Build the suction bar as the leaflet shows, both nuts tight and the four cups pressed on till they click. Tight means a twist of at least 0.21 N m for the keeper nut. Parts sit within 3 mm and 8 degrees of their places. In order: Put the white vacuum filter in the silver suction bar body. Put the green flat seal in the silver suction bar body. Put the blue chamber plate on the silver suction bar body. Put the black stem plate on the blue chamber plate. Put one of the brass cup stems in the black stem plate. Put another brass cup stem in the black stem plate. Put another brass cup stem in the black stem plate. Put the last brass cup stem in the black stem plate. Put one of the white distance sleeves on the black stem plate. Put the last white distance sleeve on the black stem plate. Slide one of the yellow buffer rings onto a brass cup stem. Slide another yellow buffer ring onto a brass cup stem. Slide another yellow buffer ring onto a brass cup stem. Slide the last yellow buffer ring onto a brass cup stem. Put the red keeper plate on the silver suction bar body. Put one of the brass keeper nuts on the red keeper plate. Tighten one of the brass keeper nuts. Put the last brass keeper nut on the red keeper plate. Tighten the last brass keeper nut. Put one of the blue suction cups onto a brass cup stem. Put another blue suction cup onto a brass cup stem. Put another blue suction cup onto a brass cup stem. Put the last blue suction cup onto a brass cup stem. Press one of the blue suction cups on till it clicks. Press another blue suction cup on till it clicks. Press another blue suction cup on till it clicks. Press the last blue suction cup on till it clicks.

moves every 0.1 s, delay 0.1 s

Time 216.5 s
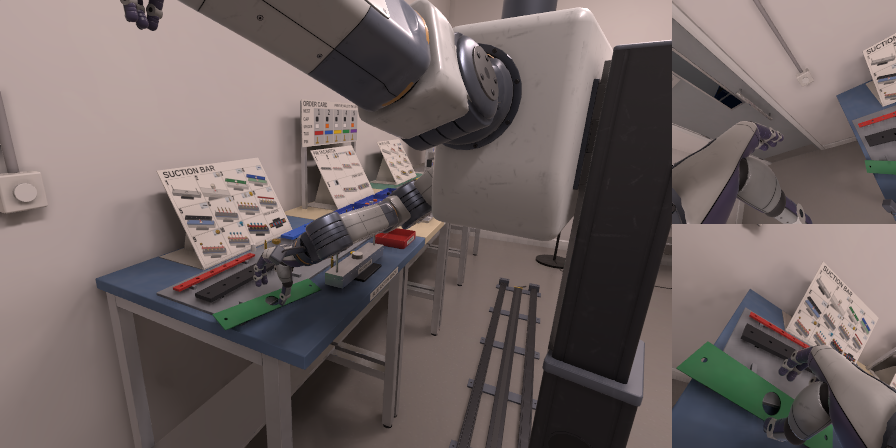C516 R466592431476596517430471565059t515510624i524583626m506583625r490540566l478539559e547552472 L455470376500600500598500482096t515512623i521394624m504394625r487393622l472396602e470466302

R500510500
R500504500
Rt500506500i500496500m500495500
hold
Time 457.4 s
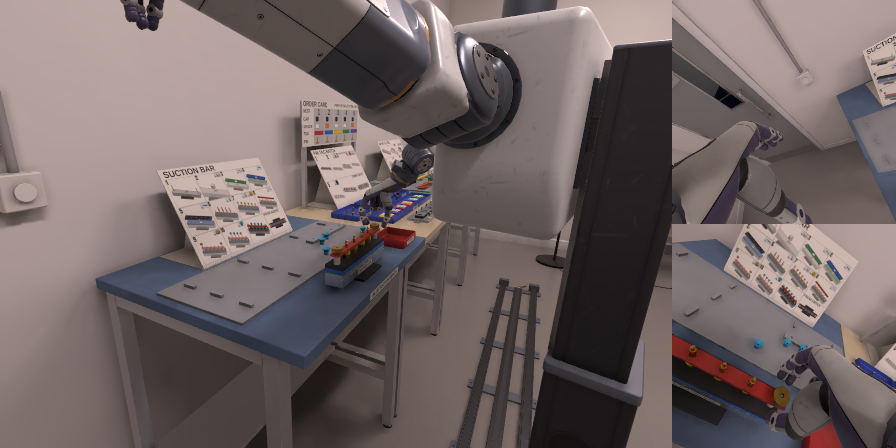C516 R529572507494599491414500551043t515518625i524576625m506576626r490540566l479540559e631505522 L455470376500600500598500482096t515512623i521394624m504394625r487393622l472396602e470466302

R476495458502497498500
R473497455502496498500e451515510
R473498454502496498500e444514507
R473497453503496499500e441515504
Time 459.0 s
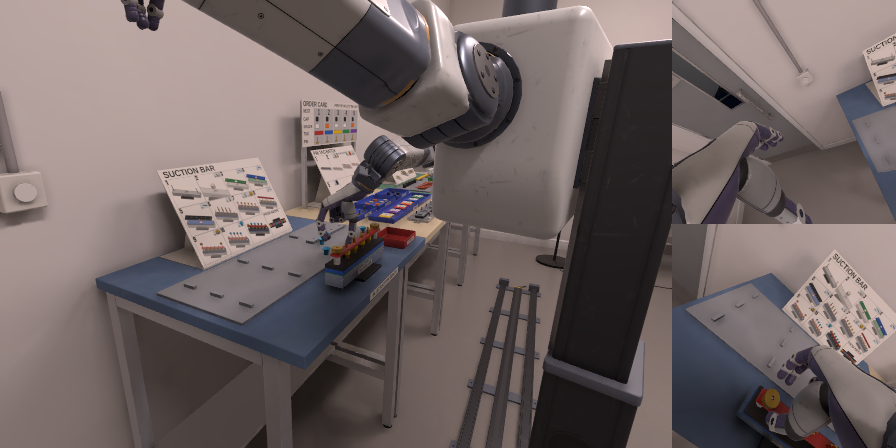C516 R502568457500600500408500538044t515517625i524576625m506576626r490540566l479540559e571521517 L455469376500600500598500482096t515512623i521394624m504394625r487393622l472396602e470466302

R502523502489467502500t501508499i500497500m500496499r500500499
R503519504491459501500t500503500m500498500r500500501e540484516
R501507503496458501500t500508499i500496499m500496499r500500499e519472513
R499500501498458501500t500498500i500499500m500501500r500500501
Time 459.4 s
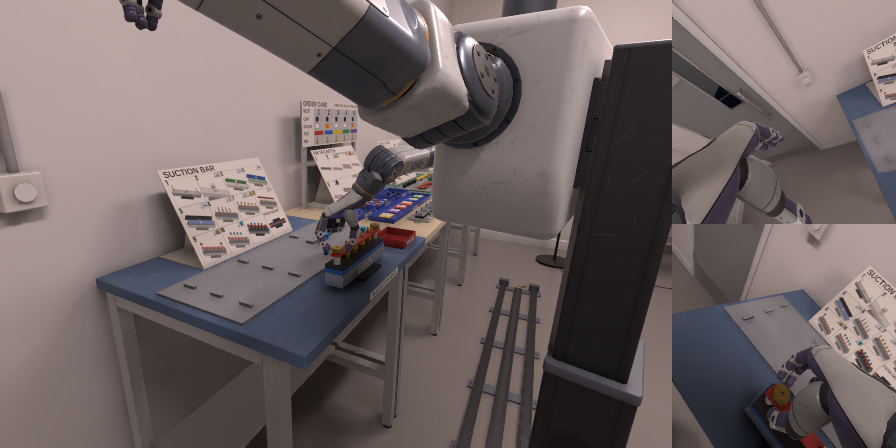C516 R502575457501600491400502503036t515522624i524574625m506573625r490540566l479540559e583518522 L455470376500600500598500482096t515512623i521394624m504394625r487393622l472396602e470466302

R498499500499459501500m500501500
R497499500499462501500e487468503
R498499501499463501500
R498499502499464500500
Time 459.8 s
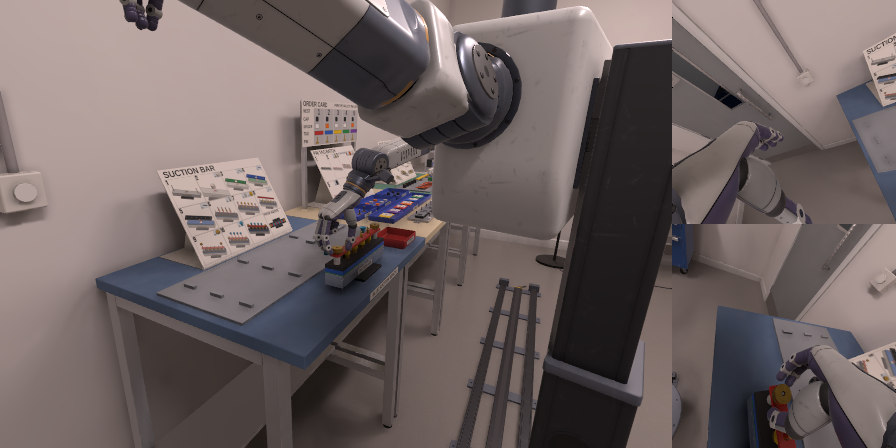C516 R502575457506599492414501449037t515521624i524573625m506573625r490540566l479540559e581506525 L455470375500600500598500482096t515512623i521394624m504394625r487393622l472396602e470466302

R499499501499462500500
R499499499499467500500t500504500i500495500m500496500
R499499499499481501500
Ri500495500m500495500
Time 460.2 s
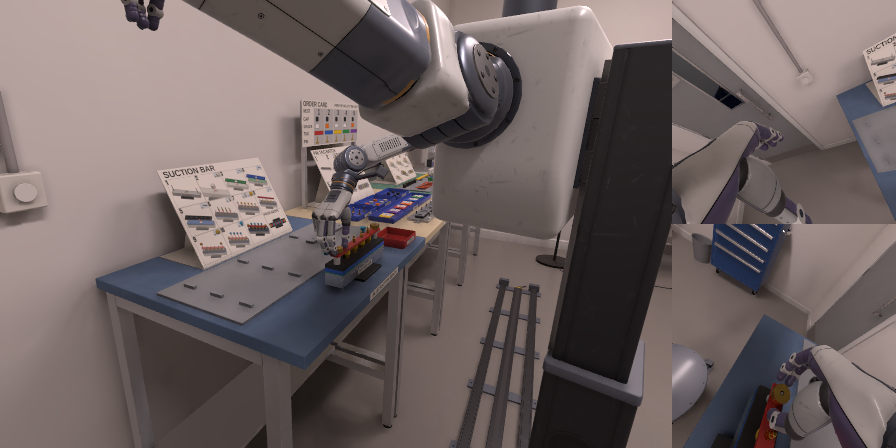C516 R502575457509599495448500415036t515521624i524572625m506573625r490540566l479540559e575505523 L455470376500600500598500482096t515512623i521394624m504394625r487393622l472396602e470466302

Rt500503500i500495500m500496500
Rt500503500i500495500m500496500
Ri500495500m500495500
Rt499503500i500495500m500495500
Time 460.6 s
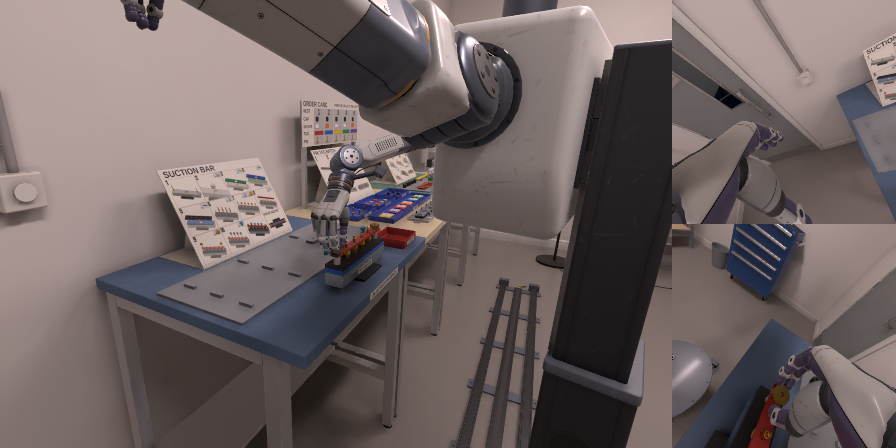C516 R502574457509599495453499412025t516526624i524565625m506567625r490540566l479540559e574506522 L455469376500600500598500482096t515512623i521394624m504394625r487393622l472396602e470466302

Rt499503500i499500500m500501500
Rt500500501i500501500
Rt501508498i499494498m500495498r500500499
Rt502517495i499488497m500489497r500500497l500500498
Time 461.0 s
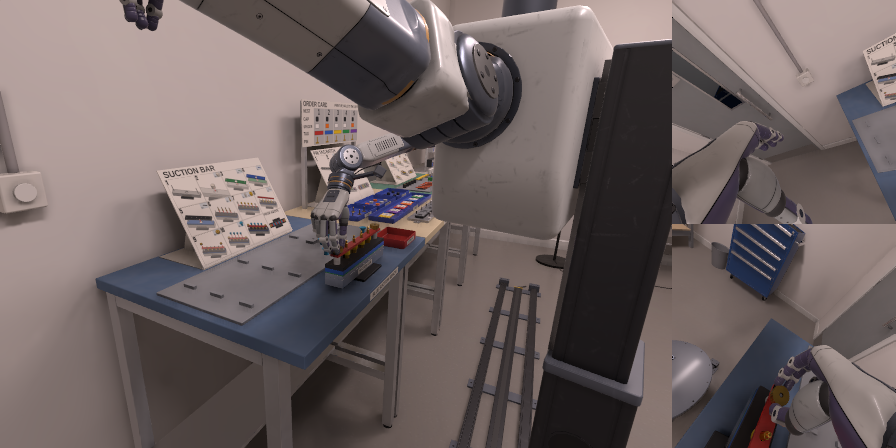C516 R502574457509599495453499412023t515527624i524564626m506566625r490540566l479540559e574506522 L455470375500600500598500482096t515512623i521394624m504394625r487393622l472396602e470466302

Rt501517494m500489496
Rt501518494i498488496m499489496r500500497l501500497
Rt501520493r500500497
Rr500500497l501501498
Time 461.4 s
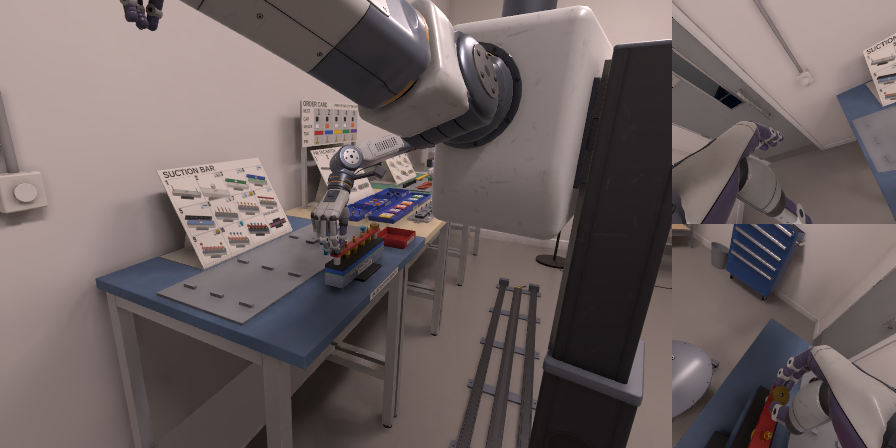C516 R502574457509599495453499412018t516529624i524562626m506564625r490540563l479540557e574506522 L455470375500600500598500482096t515512623i521394624m504394625r487393622l472396602e470466302

Rt501522492i498488496m500488495r500500497l500500498
Rt502523492i498487496r500500497l500500498
R500500501500501499500l500500498
R500500501500511499500i497487495r500501497l500501498
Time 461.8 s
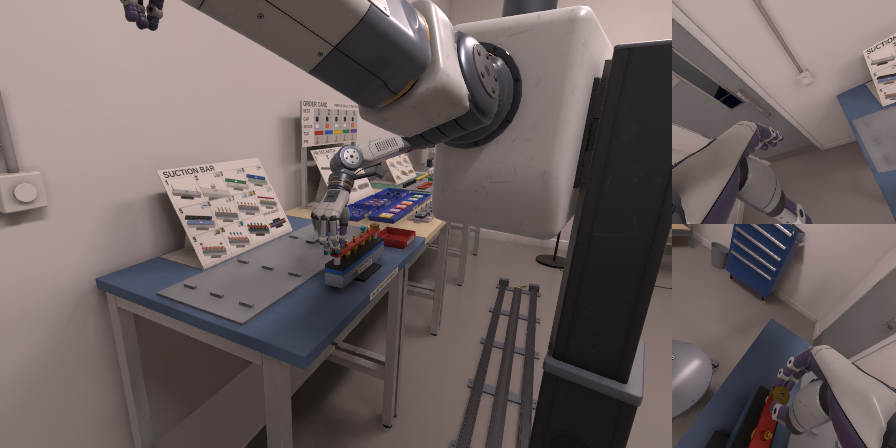C516 R502574457509599495453499412018t516530624i524562625m506564625r490540560l479540554e574506522 L455470376500600500598500482096t515512623i521394624m504394625r487393622l472396602e470466302

R501501501501524500500
R501500501501531500500
R500500502500533500500m499486495r499501499l500501499
R500501503500534500500
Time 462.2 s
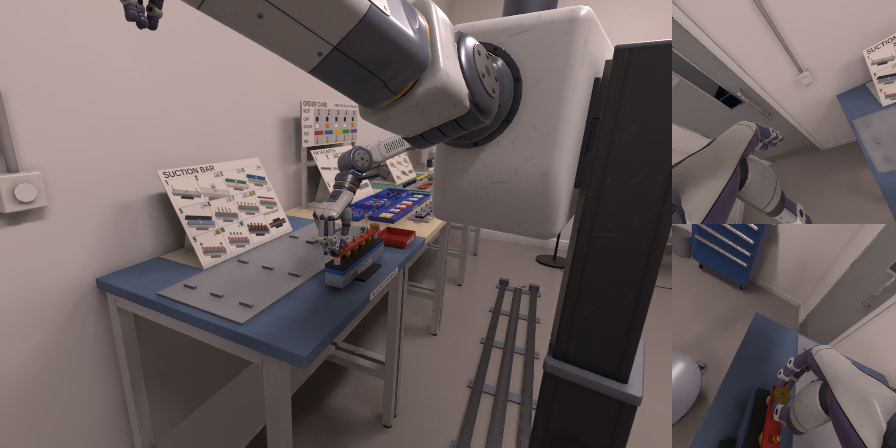C516 R502574457508599493432500427018t512530623i524561625m507565625r490540557l479541552e578503524 L455469375500600500598500482096t515512623i521394624m504394625r487393622l472396602e470466302

R499501503500533500500t509523492i498489496m498484493r500502499l500501499
R499501504500527500500
R499500504500519500500t513522492i498491497m499482492
R498500504501514500500
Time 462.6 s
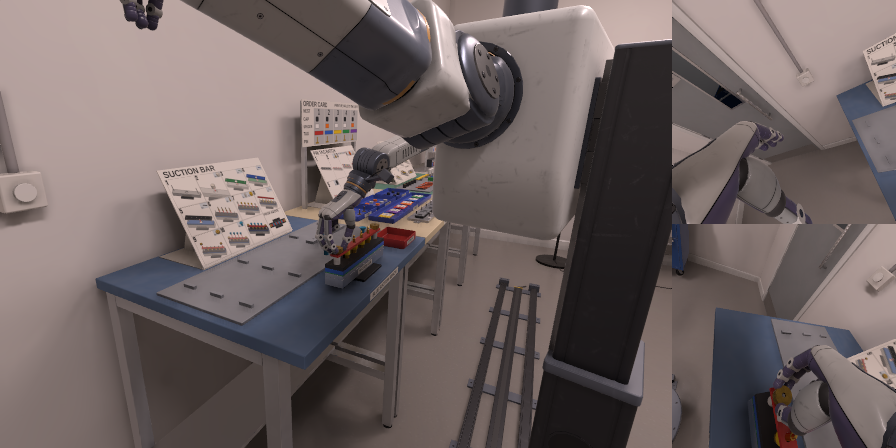C516 R502574456505599490408500461016t507531623i524559624m506566626r490542556l478542551e581504525 L455469375500600500598500482096t515512623i521394624m504394625r487393622l472396602e470466302

R498500504501513500500t516522492
R500500501500497500500
hold
Rt517522492i496490496
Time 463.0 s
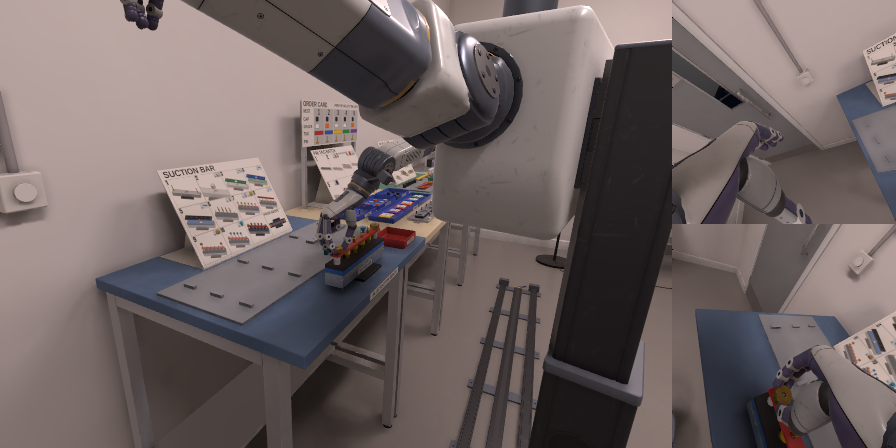C516 R502574456503599490404500470016t508532623i525559625m507567626r490542556l478542551e582507525 L455469375500600500598500482096t515512623i521394624m504394625r487393622l472396602e470466302

hold
hold
Rt510514496i498493498m499489496
Rt502503500i500499500m500498500
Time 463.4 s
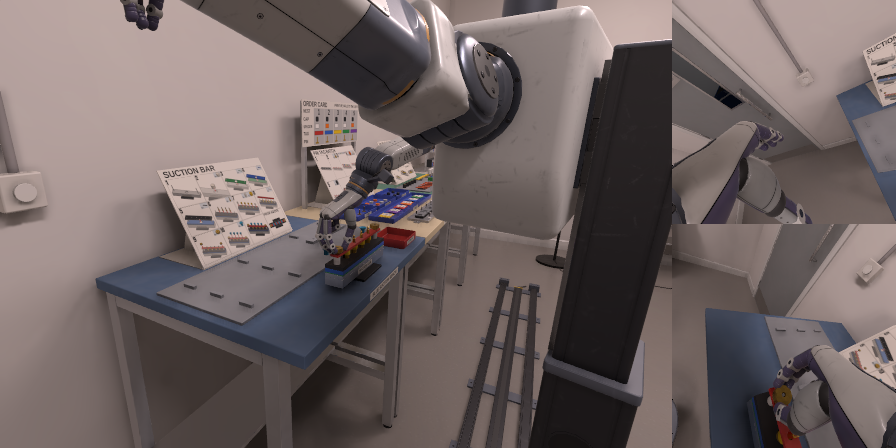C516 R502574456504599490406500466017t510531623i524560625m507567626r490542556l478542551e582506525 L455470375500600500598500482096t515512623i521394624m504394625r487393622l472396602e470466302

Rt499499500i501502500m500502500
Rt494496500i501505500m501504500
Rt496492500i501511500m501507499r500499501l500499501
Rt501489500i499514500m500508499r500497503l500500503
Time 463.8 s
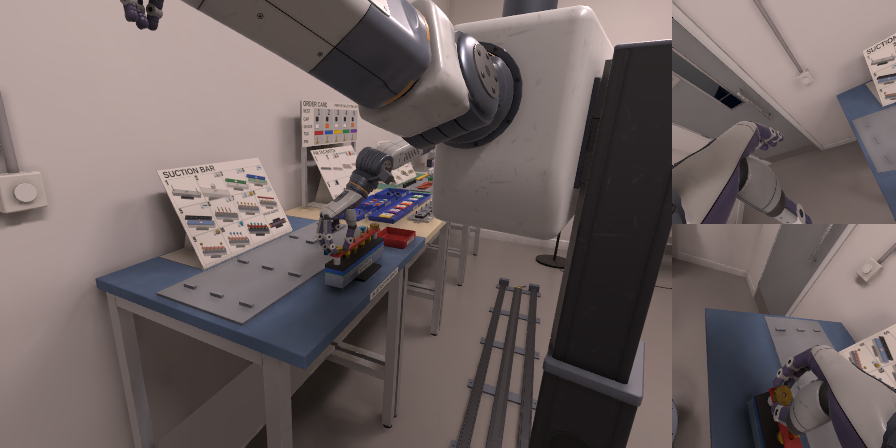C516 R502574456504599490406500466022t511529624i525562625m506569626r490542556l478542551e582506525 L455469375500600500598500482096t515512623i521394624m504394625r487393622l472396602e470466302

Rt503493501i498512500m500503500r500498506l500499504
R500500499t504497501i498504500l501497504
Ri499499500m500498500r500500503l501498505
Rr500500502l501499503
